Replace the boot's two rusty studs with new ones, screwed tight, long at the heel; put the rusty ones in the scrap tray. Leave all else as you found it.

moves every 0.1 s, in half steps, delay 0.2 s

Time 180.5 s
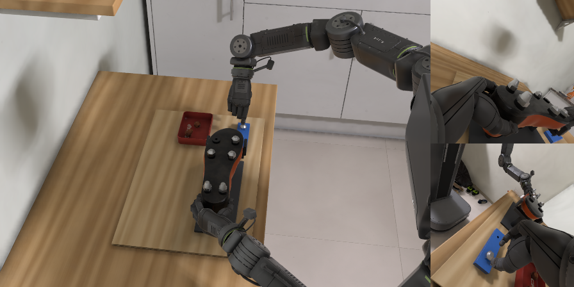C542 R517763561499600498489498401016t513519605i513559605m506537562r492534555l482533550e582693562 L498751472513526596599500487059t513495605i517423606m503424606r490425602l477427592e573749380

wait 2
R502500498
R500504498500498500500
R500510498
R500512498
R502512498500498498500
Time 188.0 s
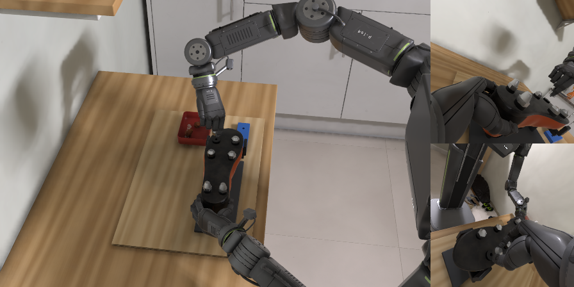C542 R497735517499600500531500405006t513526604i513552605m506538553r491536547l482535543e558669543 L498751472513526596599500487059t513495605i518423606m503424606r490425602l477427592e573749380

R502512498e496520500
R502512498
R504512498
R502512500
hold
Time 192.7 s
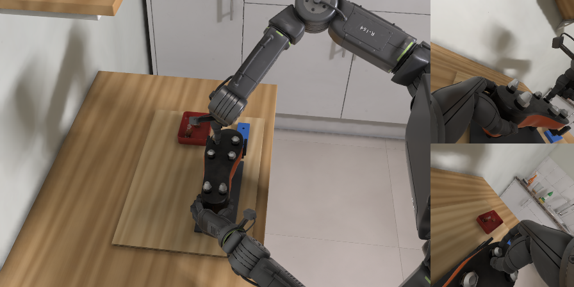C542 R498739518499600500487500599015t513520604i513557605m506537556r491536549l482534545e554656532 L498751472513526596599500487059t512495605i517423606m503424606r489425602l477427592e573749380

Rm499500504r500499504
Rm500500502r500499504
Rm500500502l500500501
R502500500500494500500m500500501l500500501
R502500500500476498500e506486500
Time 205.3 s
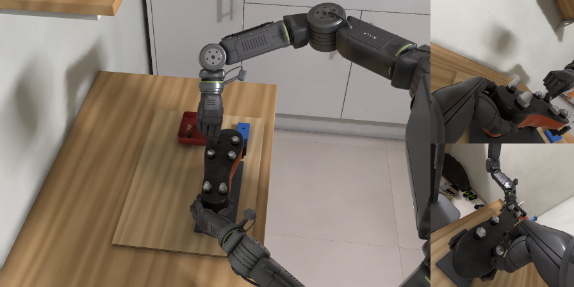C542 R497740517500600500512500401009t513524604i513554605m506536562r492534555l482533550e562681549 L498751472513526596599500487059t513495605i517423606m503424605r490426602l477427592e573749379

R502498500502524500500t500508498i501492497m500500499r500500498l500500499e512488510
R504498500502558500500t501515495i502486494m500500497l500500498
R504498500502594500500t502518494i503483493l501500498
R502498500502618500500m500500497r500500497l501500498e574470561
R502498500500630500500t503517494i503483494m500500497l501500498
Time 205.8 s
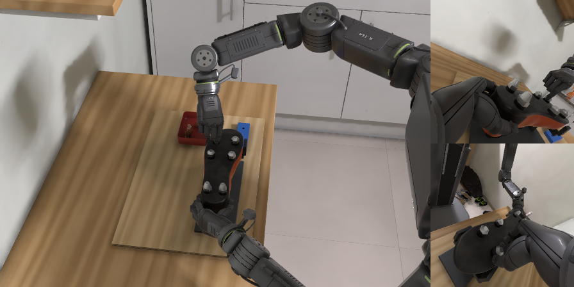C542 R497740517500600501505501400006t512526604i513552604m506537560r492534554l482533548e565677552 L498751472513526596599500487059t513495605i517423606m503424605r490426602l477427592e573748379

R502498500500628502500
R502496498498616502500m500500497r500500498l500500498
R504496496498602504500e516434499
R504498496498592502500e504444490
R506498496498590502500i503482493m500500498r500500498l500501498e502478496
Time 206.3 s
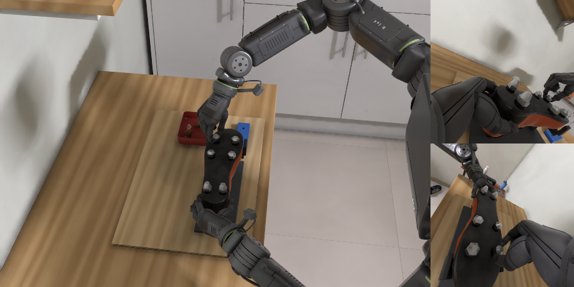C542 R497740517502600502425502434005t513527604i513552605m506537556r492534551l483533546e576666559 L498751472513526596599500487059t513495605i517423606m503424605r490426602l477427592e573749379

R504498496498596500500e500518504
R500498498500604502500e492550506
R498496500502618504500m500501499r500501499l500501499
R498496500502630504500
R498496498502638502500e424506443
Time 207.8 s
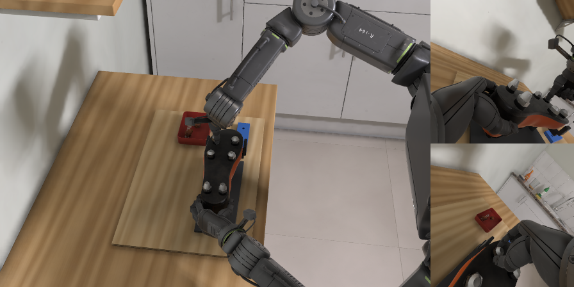C542 R497740517500600500495500600008t510525604i515553605m506538553r492535547l482535543e552656529 L498751472513526596599500487059t513495605i517423606m503424605r490426602l477427592e573749379

Rt500496500i500503500
Rt500497500r500500501
Rt501497500i499503500m500499504r500498502l500499501
Rt502499500m500498506r500499505l500498505
Rt502499500i499502500m500499506l500499503
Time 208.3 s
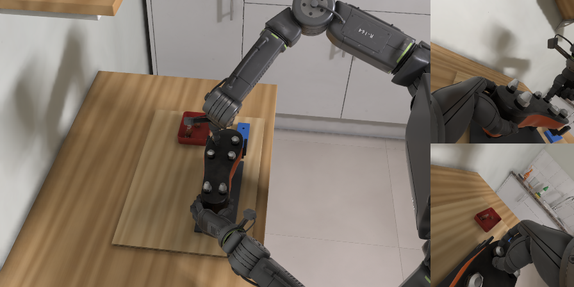C542 R497740517501600500496500600014t510521604i515556605m506538553r492535548l482535543e552656529 L498751472513526596599500487059t513495605i517423606m503424605r490426602l477427592e573749379

Ri499501500m499500505r500500503l500499502
Ri499501500r500500502l501499502
Rm500500502r500500502
Rl501499502
Rm500500501r500500502
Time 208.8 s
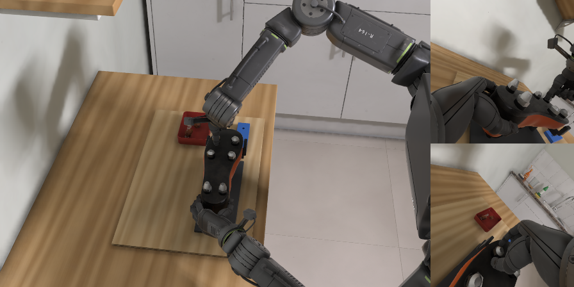C542 R497740517501600500496500600015t512520604i513559605m505537561r492533554l482532548e552656529 L498751472513526596599500487059t513495605i517423606m503424605r490426602l477427592e573749379

R502498500500494502500l500500501e500492494
R502498500500474502500e506482498
R502498500500446502500
R504500500500412500500l500501501
R504500500500384500500e554508588
R504500498500368500500e575546623
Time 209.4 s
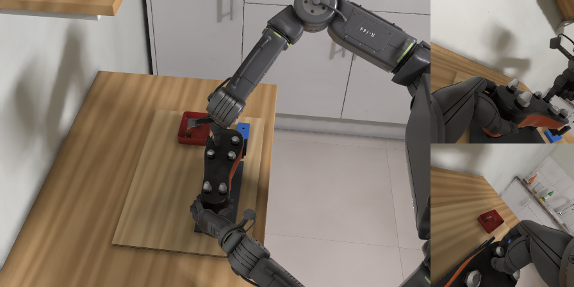C542 R497740517500600500476500597015t512520604i513559605m505537562r492533555l482532549e555653532 L498751472513526596599500487059t513495605i517423606m503424605r490426602l477427592e573749379

R504498498498362502500e593578638
R502498500498360502500e599594626
R502496504498362502500e594590600
R502498504500370502500
R502498504498378504500
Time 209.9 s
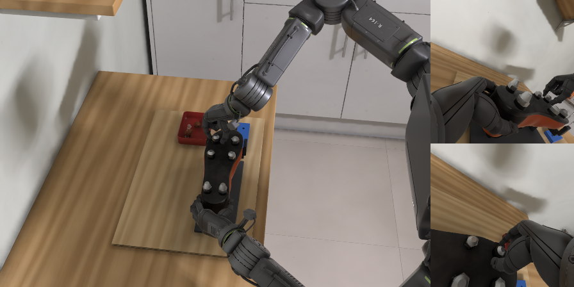C542 R498740516502600499406502534015t512520604i513559605m505537562r492533555l482533550e573666557 L498751472513526596599500487059t513495605i517423606m503424605r490426602l477427592e573749379

R500496502498386504500
R498496502498392504500
R498496502498394502500
R498498500498384502500
R500496498496372502500
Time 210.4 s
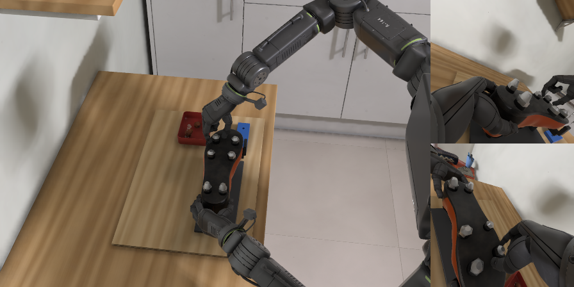C542 R498740517502600501414502448015t512520604i513559605m505537562r492533555l482533550e579672562 L498751472513526596599500487059t513495605i517423606m503424605r490426602l477427592e573749379

R502496496496362502500
R502496494496364502500t500502500i500498500e418536437 Lt500469495i501514500r500505501
R502498494496384500500t500503500i500497500
R502498494498410500500t500499500i499500500e427494433
R502496496500442500500t500504500i500495500e448480450
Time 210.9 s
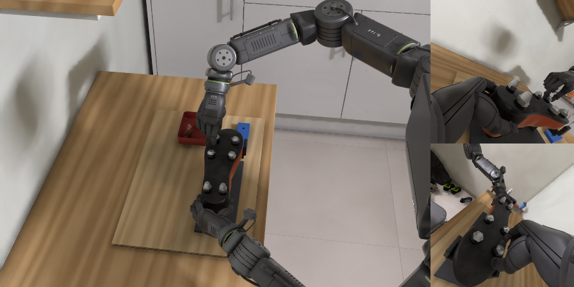C542 R497740517500600500492500400014t513521604i513558605m505537562r492533555l482533550e566682553 L498751472513526596599500487059t513495605i517423606m504424605r490425602l477427592e573749379

R502496500502472500500i500495500
R502498500502508500500 Lr500504500
R502498500502540500500t500503500i500497500e525488523
R504498500502576500500t501504499i501494498
R504498500502608500500t501511497i502487496m500500498r500500498l500500498e568470561
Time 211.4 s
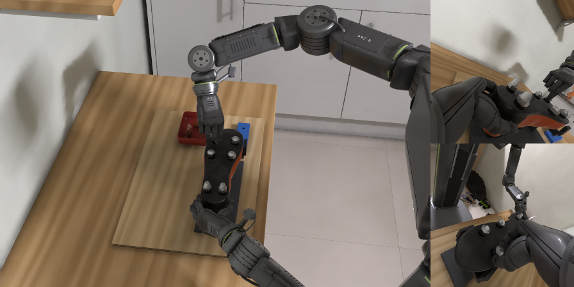C542 R497740517501600500520500402008t513524604i513554606m505537562r492533555l482533550e562679549 L498751472513526596599500487059t513495605i518423606m504423605r489425603l477427592e573749379

R504498500500626500500t502517494i503481492m500500497
R504498500500630502500r500500497l501500498
R502498500498622502500t502517494i503481492m500500497l501500498
R502498498498608504500i503481493r500500498e524436505
R502498498498596502500m500500497r500500498l500500498e508436492
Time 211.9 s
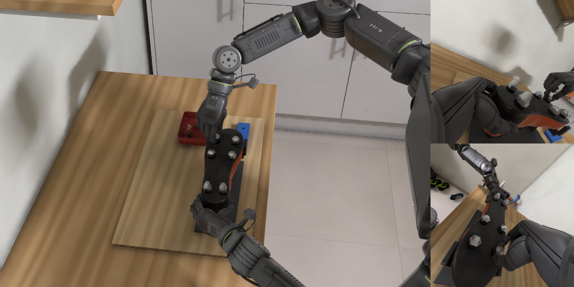C542 R497740517502600502443502418005t512527604i513552605m505537559r492533553l482533548e575670559 L498751472513526596599500487059t513495605i518423606m504423605r489425603l477427592e573749379

R504498496500590502500r500500498l500500498e500456490
R504498496500592500500e500500500
R502498496500598502500m500500498r500500498l500500498e496540506
R498498500500612504500e484556501
R498496502500626504500
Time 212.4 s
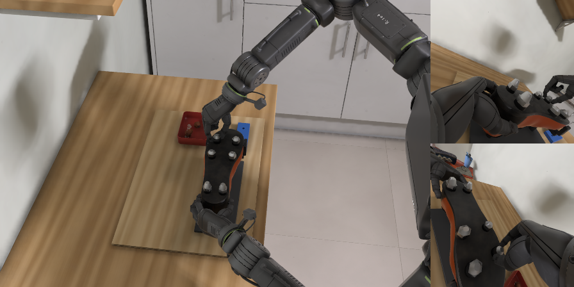C542 R498740517502600500403502476005t511527604i513552605m505537556r492533550l482533545e577665559 L498751472513526596599500487059t512495605i518423606m504423605r489425603l477427592e573749379

R498496500500636504500t504517494m500500498r500501499l500501499e436514455
R500498498502640502500e415488429
R500498498502640500500e406462404
R502500496502640498500e405434378
R502498498502626498500m500501499r499501499l500501499e419428373
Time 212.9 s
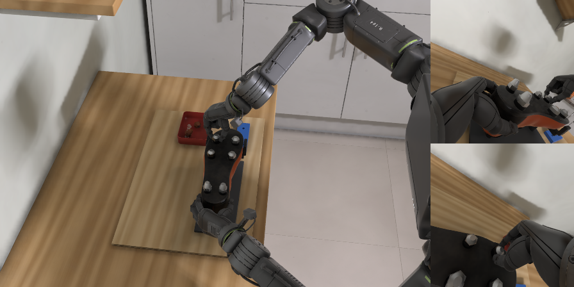C542 R497740517500600498424501565005t512526604i513552605m505537553r492534548l482534543e564667550 L498751472513526596599500487059t512495605i518423606m504423605r489425603l477427592e573749379

R502496498504606500500t503517494i503483493e437442383
R502494500504572500500t501508498i501492498r500501500e459464414 Lt501469495i499515500
Rt499500500i500501500m500499501r501499501l500499501e478478447
R502496500500498498500t500499500
R502498500500464498500t501499500i500502500
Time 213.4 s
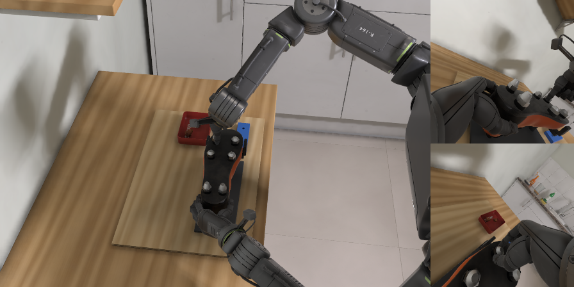C542 R497740517499600500492500600007t512526604i513552605m505538552r492535548l482535543e552656529 L498751472513526596599500487059t513495605i517423606m504423605r489425603l477427592e573749379

R502498500500428500500t501499500i500502500e527478531
R504498498498396500500t501497500i500503500e543494566
R504500498498374500500t501496500i500504500m500500504r499500503l501499502e566524607
R504500496498364500500t500496500i500504500m500500505l501498502e585564634
R504500498500360500500t500498500m500499506r500499503l500499504e595590632
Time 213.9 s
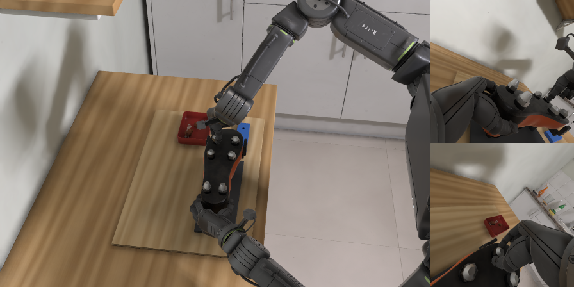C542 R497740517500600499443501582012t512521604i513556605m505537554r492534549l482534544e559653539 L498751472513526596599500487059t513495605i517423606m504423605r489425603l477427592e573749379

R502498502500360502500m500500505r500501503l500500503e599596614
R502496504500366502500m500500504r500501503l500500502e585574581
R502496504498376502500m500500502r500501503l501500501
R502496502498384502500m500501501r500500502l500500501
R498496502498392504500l500500501e516522513
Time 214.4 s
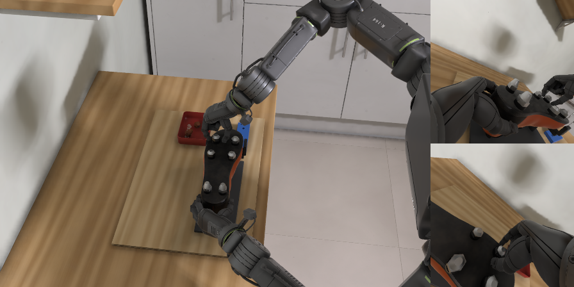C542 R498741517502600500400502504016t513519604i513559605m506536561r492534554l482533548e577669560 L498751472513526596599500487059t513495605i517423606m503423605r489425603l477427592e573749379

R496496502498396504500l500500501e506544508
R498498502496392502500l500500501
R500498500496380500500
R502496496496366502500
R502496494496360502500e422542443
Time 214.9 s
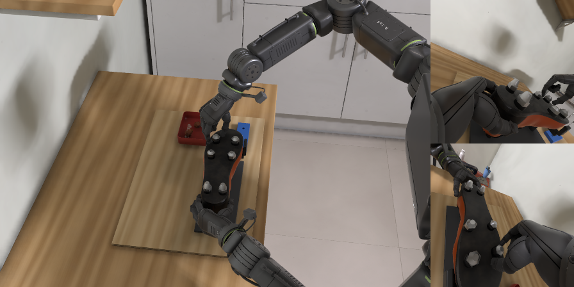C542 R497741518502600501428502430016t513519604i513559605m506537562r492534555l482532549e577677561 L498751472513526596599500487059t513495605i517423606m503423605r489425603l477427592e573749379

R502496494496370502500
R502498494498394500500e419506429
R502498496500422500500e433474435 Le496498502
R502496498502454500500e454466456
R502496500 Le500502506
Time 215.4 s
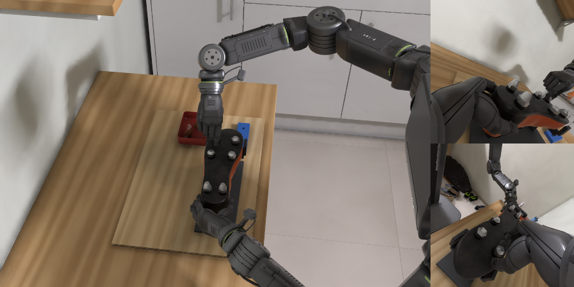C542 R498740517501600499512499401016t513519604i513559605m506537562r492534555l482532550e562682549 L498751472513526596599500487059t513495605i517423606m503423605r489425603l477427592e573749379

hold
hold
R502498500500500500500
hold
hold
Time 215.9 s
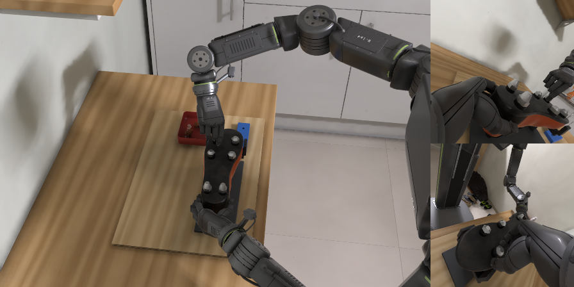C542 R497740517501600500526500404016t513519604i513559605m506537562r492534555l482532550e559679546 L498751472513526596599500487059t513495605i517423606m503423605r489425603l477427592e573749380

R502498496500502502500t500503500i500497500
R502498496500504502500t500505500i500495500
R502498496500506502500i500495500
R502498498500508500500t500504500i500495500e504494500
R502498498500526500500t500504500e515490515
R502498498500550500500t500504499i500495499
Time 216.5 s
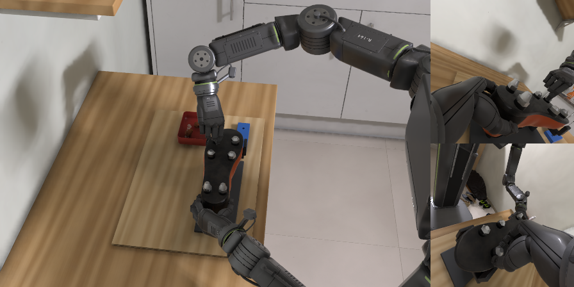C542 R497740517500600500523500403009t513524604i513554605m506537562r492534555l482532550e560679547 L498751472513526596599500487059t513495605i517423606m503423605r489425603l477427592e573749380

R502500500500586500500t501511497i502489496m500500498r500500498l501501498
R502500500502612502500t502517494i503483493m500500497e570468559
R504498500502632502500t503518494i503483493r500500497
R504498500500634502500t503518494i503482493m500500497l500500498
R502498498498620502500r500500498e537438516
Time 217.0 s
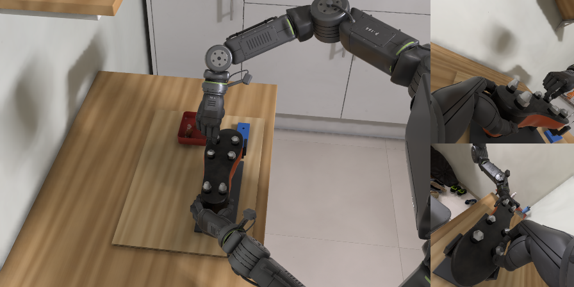C542 R497740517500600502462502408006t512526604i513552605m506537559r492534553l483533548e571673557 L498751472513526596599500487059t513495605i517423606m503423605r489425603l477427592e573749380

R502498498496600504500m500500497r500500498l500500498
R502498496498586502500r500500498l500500498e495428478
R504498496498582500500e493454482
R504498496498586500500t505518494m500500498r500500498l500501498e496504498
R502498498500592502500e500544512
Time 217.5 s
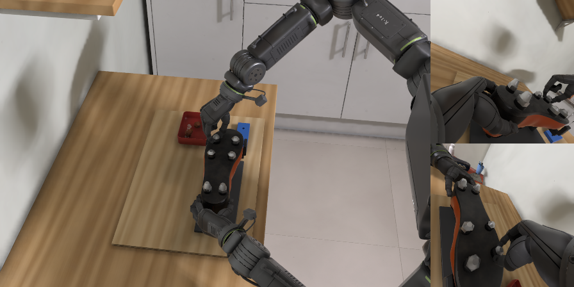C542 R497740517501600501408501461005t510526604i515551605m506537556r492534550l482533545e575659557 L498751472513526596599500487059t513495605i517423606m503423605r489425603l477427592e573749380

R498498500502606502500e488568510
R498496500502622502500t508518494m500501498r500501499l500501499
R500498500502634502500
R500498498502640502500e419502433
R502498496502642500500t507518493r499501499e408468404
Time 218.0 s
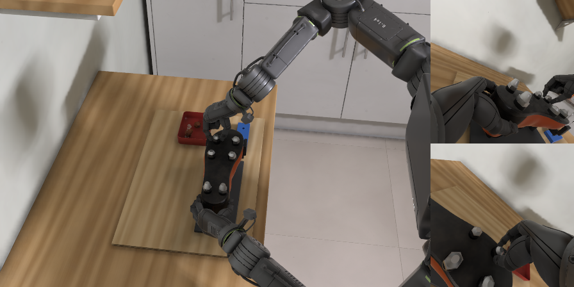C542 R497740517501600500408501539006t511526604i515551605m506538553r492534548l482535543e571668556 L498751472513526596599500487059t512495605i517423606m503423605r489425603l477427592e573749379

R502498496502640500500e405438376
R502498496504626500500e419432371
R500496498504604500500t507517494r500501499e439448385
R500496498502570500500t503508498i500492498e461466416
R500496498500538498500t499500500i500501500r500499500
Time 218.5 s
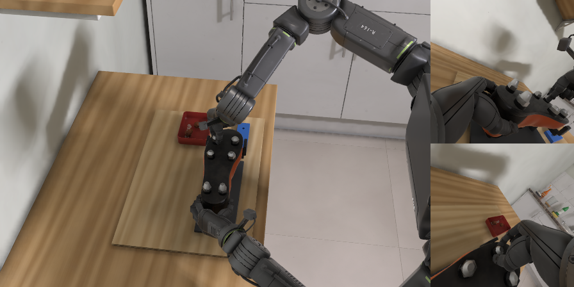C542 R497741517500600500479500598006t512526604i515551605m506538553r491535547l482535543e554658534 L498751472513526596599500487059t513495605i517423606m503423605r489425603l477427592e573749380

R502496500500500498500t499499500r500499501e495482478
R502498500500464498500t500499500i500502500
R504498500500428500500t501499500i500502500
R504498498500396500500t501497500i501503500e545494570 Li500515500m500510500r501504499
R504500498498374498500t501496500i501503500e564528609
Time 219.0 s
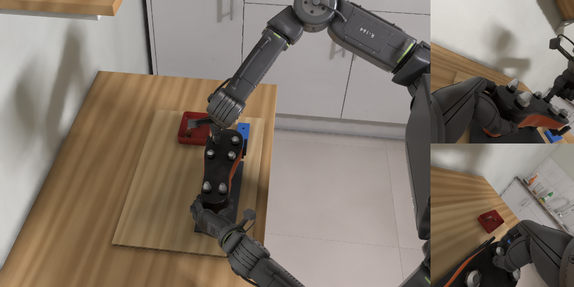C542 R497740517500600500475500597010t511524604i515554605m506538553r492535548l482535543e554653530 L498751472513526596599500487059t513495605i517423606m503423605r489425603l477427592e573749380

R504500496498364500500i500502500e583566633
R502500500498360500500i499502500m500499503r500500502l500499502e595590634 Lt501470495m500511499r501505500
R502498502500362502500i498501500m500499506r500498503l501498503e597594614
R502496504500366502500i498501500m500498506r500499505l501497503e587572584
R504496504500374504500i498501500m500499506l500499504
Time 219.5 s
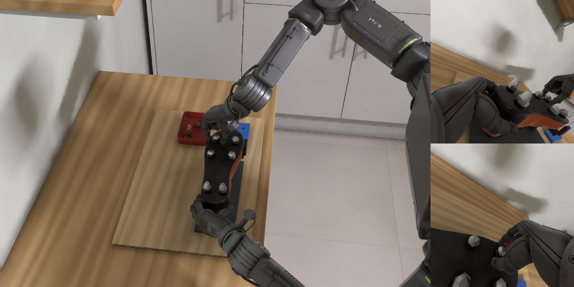C542 R497741516502600500406502533015t512520604i515558605m506537556r492534550l482534545e570664555 L498751472513526596599500487059t513495605i517423606m503423606r490425602l477427592e573749380

R502496504498380502500r500500502l500500503
R500496502498388502500r500500502
R496496502498394502500m500501501l500500501
R496496500496392502500r500500502l500500501
R498498500496380502500l500500501
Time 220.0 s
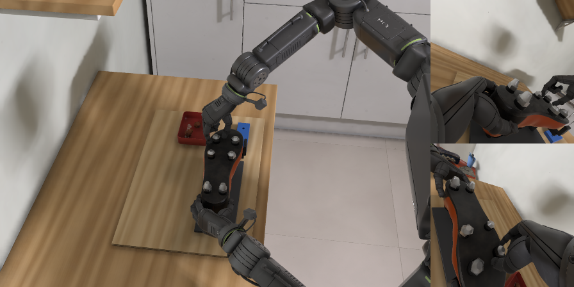C542 R498741517501600502415502447015t512520604i513559605m506536562r492533554l482533549e578671561 L498751472513526596599500487059t513495605i517423606m503423606r490425602l477427592e573749380

R502498498496368502500
R502498496496360502500
R502496494496372502500t501501500i500498500e419528433
R502496494496396500500t501508498i501492498m500500499r500500499
R502496494500424500500t501504500i500495500m500500501r500500501e436484439
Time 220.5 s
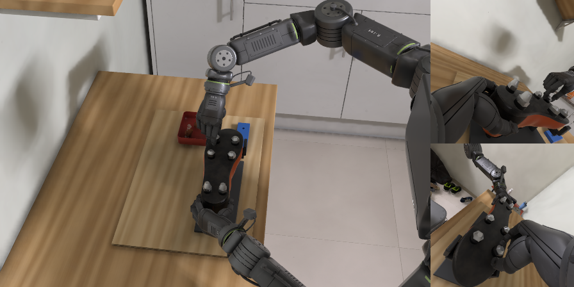C542 R497741517500600500493500400015t512520604i513558605m506537562r492533555l482533550e567682554 L498751472513526596599500487059t513495605i517423606m503423606r490425602l477427592e573749380

Rt500503500i500496500
R502498498502490500500t499498501i499502501r500500501e483478483
R502498500502526500500t500506499i500495498m500500499r500500499
R502498500502558500500t501513496i502488495m500500497r500500497l501500498
R504500502502592500500t502517494i503484494e562480557
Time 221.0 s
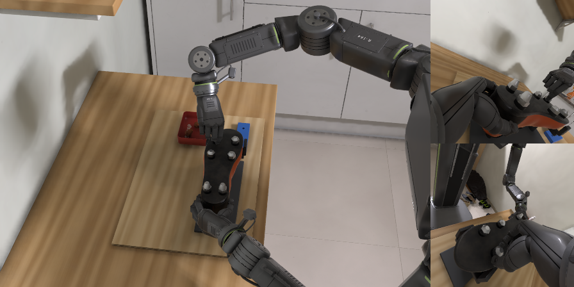C542 R497740517500600500517500401008t513524604i513552605m506537562r492533555l482533550e561679548 L498751472513526596599500487059t513495605i517423606m503423606r490425602l477427592e573748379

R504498500500618500500m500500497r500500497
R504498500500634502500t502516494i502484494m500500497l501500498e572450553
R504498498498634502500t503516495r500500498
R502498496498614502500m500500497r500500498l500500498
R502498496498592502500e503412482
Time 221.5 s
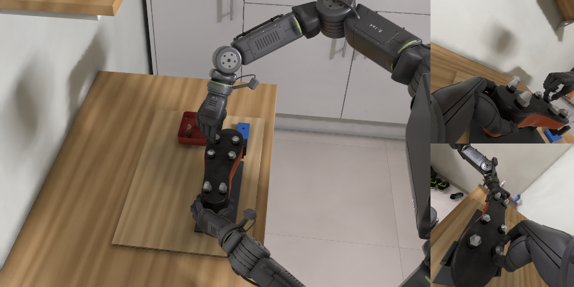C542 R497741517501600502442502419005t512526603i513552604m506537558r492533552l483533547e574671559 L498751472513526596599500487059t513495605i517423606m503423606r490425602l477427592e573749379

R502498498498576502500m500500497r500500498l500500498e489416470
R504498498500572502500e489444476
R506498496500576500500e498492496
R504498496500584500500m500501498r500501498l500501499e502534512
R500498500500592502500
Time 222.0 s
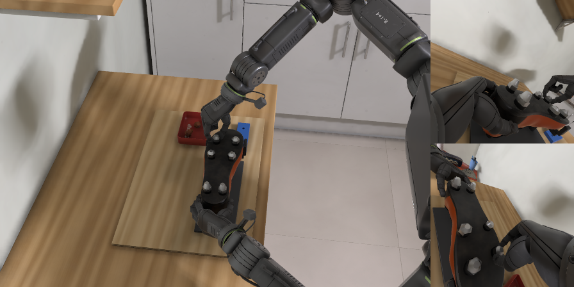C542 R498741517501600501405502468006t512526604i513552604m506537554r492533549l482533544e575657556 L498751472513526596599500487059t513495605i517423606m503423606r490425602l477427592e573749379

R498496500500608504500
R498496500502624504500
R500496498502636502500e428510443
R500498498502640500500e417498423 Lr499505500
R502500496502640500500e412474396
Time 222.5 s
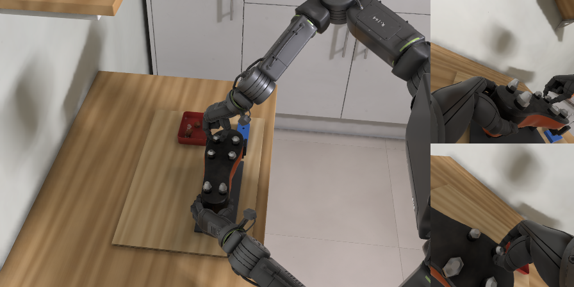C542 R497740517501600500412501547006t512526604i513552604m506538553r492534548l482534544e568663553 L498751472513526596599500487059t513495605i517423606m503423606r490425602l477427592e573749379

R502498496502636500500e417456379
R502498496502618500500e431456381
R502496496502592500500t503512496i502489496r500501500l500501499e450466400
R502496496502556500500t501503499i501497499r500501500l500501500
Rt500499500i500501500r500499500l500500501
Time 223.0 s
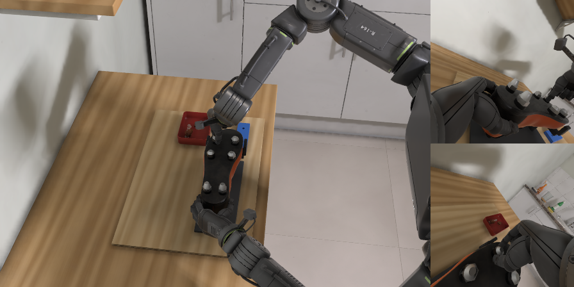C542 R497741517500600500484500599006t512526604i513552604m506538553r492534548l482534543e553656531 L498751472513526596599500487059t513495605i517423606m503424606r489426602l477427592e573749380

R502498498500508498500t500498500i500501500r500499500l500499501
Rt501498500i500501500l500499500
Rt501498500i500502500 Lt499469495i501515500m501510499r501505500
Rt501498500
Rt500498500
